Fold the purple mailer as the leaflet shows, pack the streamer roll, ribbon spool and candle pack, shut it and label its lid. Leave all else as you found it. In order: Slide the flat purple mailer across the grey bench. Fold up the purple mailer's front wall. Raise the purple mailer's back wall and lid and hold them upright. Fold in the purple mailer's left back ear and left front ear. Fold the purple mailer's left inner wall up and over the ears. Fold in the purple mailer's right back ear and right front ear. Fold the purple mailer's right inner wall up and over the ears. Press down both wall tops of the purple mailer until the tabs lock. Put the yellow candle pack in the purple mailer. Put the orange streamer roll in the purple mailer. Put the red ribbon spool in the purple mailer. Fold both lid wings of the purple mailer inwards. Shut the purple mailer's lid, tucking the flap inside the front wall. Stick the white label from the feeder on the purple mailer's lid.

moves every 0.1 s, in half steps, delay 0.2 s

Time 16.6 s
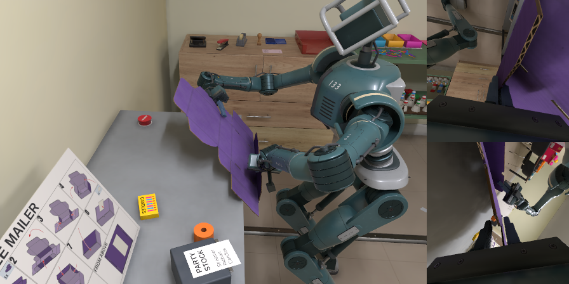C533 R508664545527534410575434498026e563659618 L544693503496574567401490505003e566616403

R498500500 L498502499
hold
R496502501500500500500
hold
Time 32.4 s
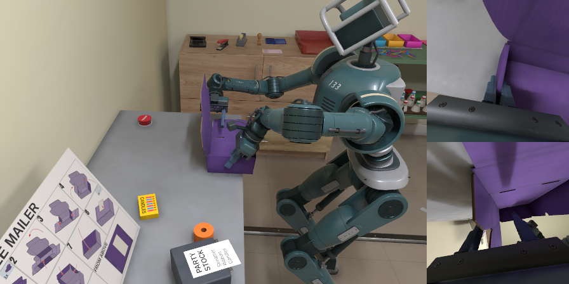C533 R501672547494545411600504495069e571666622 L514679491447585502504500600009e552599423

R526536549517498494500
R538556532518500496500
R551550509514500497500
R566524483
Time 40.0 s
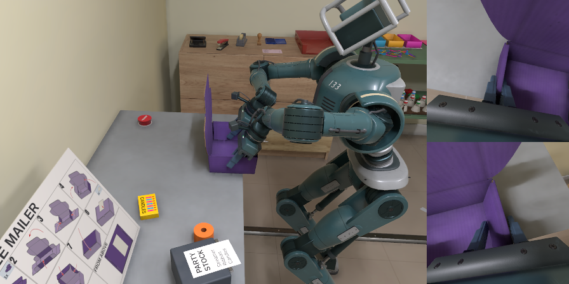C533 R517681548443581517513488599038e553643612 L516679491447585502505500600009e552599422

R498504509501502498490e499486506
R500504508502500500490e499484506
R499506506500498498490e502486510
R499506502495496497490e508498517
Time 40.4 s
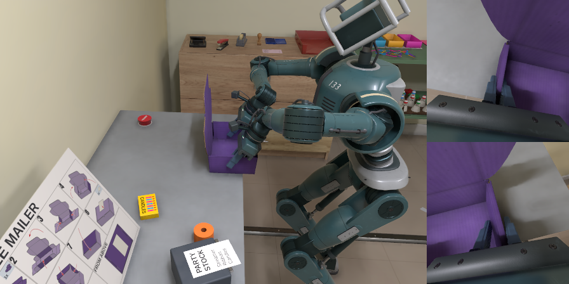C533 R517681549443581515512490599026e553639615 L516679491447585502505500600009e552599422

R500506500489494498490
R500506498487492499491
R499504496491492498493
R500504498498498499495
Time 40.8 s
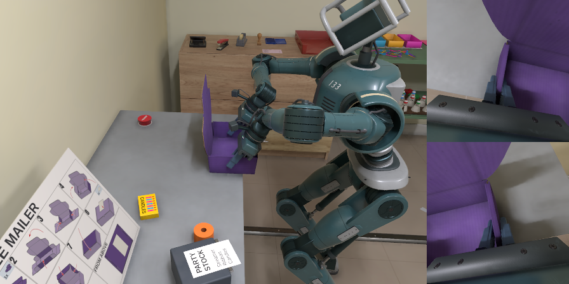C533 R517681549442581506507497600011e555638619 L516679491447585502505500600009e552599422

R500504498500498498495
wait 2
R477498497500500498500 L482500502
R451494499 L464494502
R436494500 L453494503
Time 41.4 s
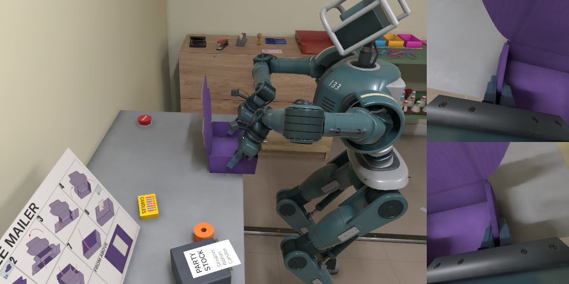C533 R517681549442581503505499600009e557638622 L516679491447585502504500600009e552599422

R435496503498504499500 L454496505500506502500
R433500501 L452498505
R435500503500508498510 L452500505
R458502506500508498507 L454498507502512501500e496498509
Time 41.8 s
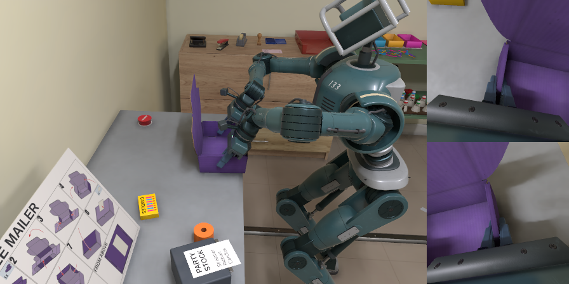C533 R505680549442582502503500600009e556636620 L507678491448585501503501600009e551599424

R483502508 L458498506502510501510e497498505
R498504509500504500500 L471498499500504502507
R500506508 L488502493
R501510504 L498502492500500500500
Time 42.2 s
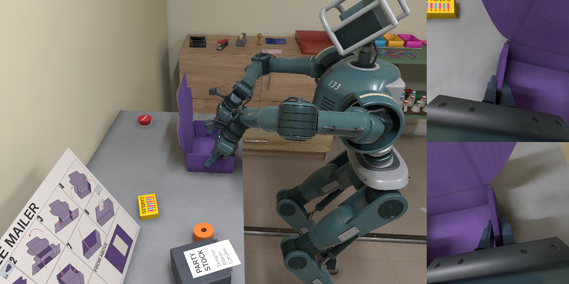C533 R496680550443582503505500600016e554636618 L496678492448585504507500600010e550599426

R501516506 L500504490
R501522506 L500510490
R502524508 L498516490
R500526508 L498522492
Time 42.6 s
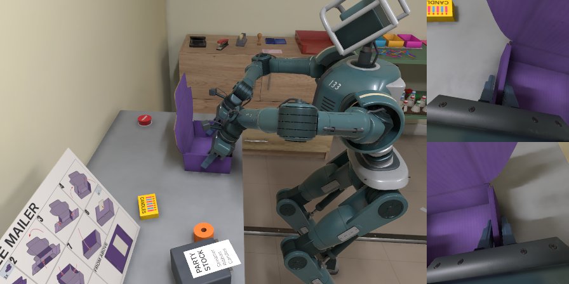C533 R496681550442581502506501600017e555637619 L495679491447585505508500600017e550600425

R500530508 L498528490e495524495
R500534508 L498528490e496530491
R500538508 L498528490e495524497
R500538508 L498532490e494520501
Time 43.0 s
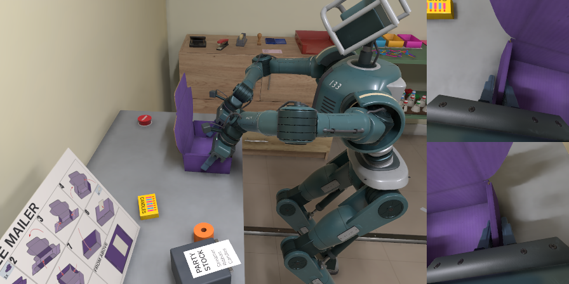C533 R496683550442581502506502600017e555638619 L495681491447584505508499600017e549603425

L498536490
L498536490
hold
R498534509
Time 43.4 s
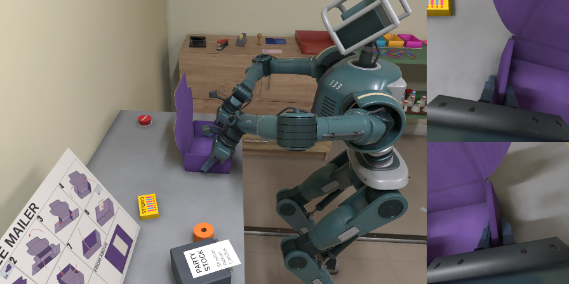C533 R496684550443582502506502600016e555638618 L495682491448585506508498600017e549605424

hold
R497530507505502503510 L496526491497498505510
R498512500 L498510499
R499496494 L499494506
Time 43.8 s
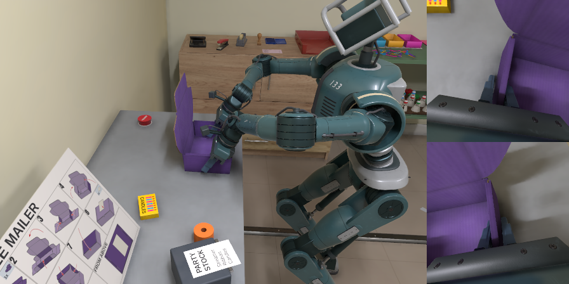C533 R497684550444583502506502600016e555638618 L495683491450586506508498600016e549605424

R498492492 L496490511
hold
R500498500501500504500
hold
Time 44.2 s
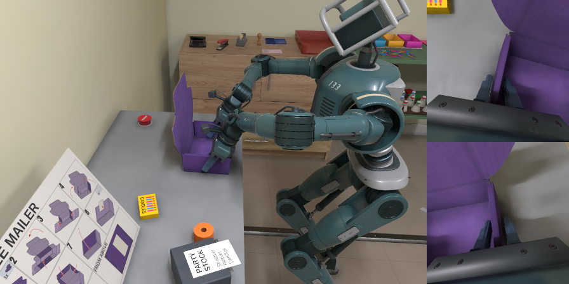C533 R497683549444583503506500600026e554637617 L496682492449586505508499600027e548605425

hold
L500500498
hold
hold
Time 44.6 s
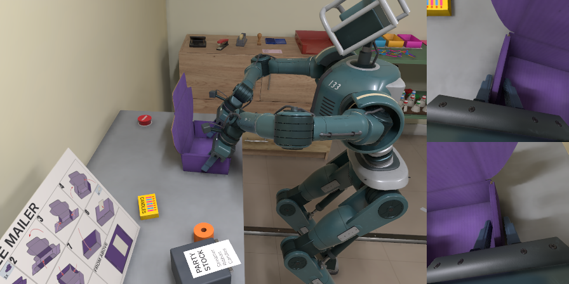C533 R497682549443582503506500600026e554637617 L495682493448585504508500600027e548605425

hold
R504482501503502477500 L500472498492498481500
R510462500506506455500 L501442498485498462500
R514452499506508447500 L502428501484500457500
